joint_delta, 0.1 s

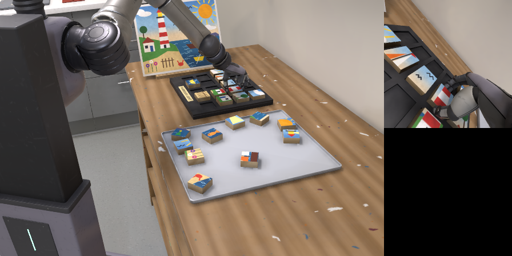R joints 117 -4 -35 99 -51 7 106, 507 -393 35, 6 3 -100, 52 -85 0, 39, tips 13 12 104, 19 64 105, 6 64 105, -9 36 47. Torso joints 748. Base. Camera -721 -599 610, 83 25 -51, 26 -96 -5

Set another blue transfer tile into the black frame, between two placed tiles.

R498501499499500500500485t500508499i500497499m500497499r500500501
